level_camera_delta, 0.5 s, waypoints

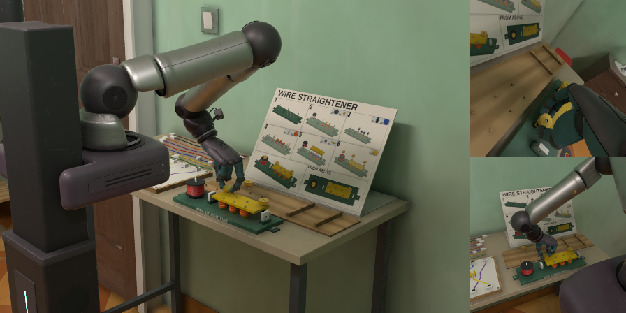R -16 577 1580, 0 100 1, 85 1 -53, 18, tips 15 29 124, 24 61 125, 6 64 125, -10 43 56, -22 42 51. Base. Camera 632, 0 30 95, 100 0 0

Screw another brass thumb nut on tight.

R501500500499647500486t501513497i500497499m500497498r500500500l500500500 B500500500
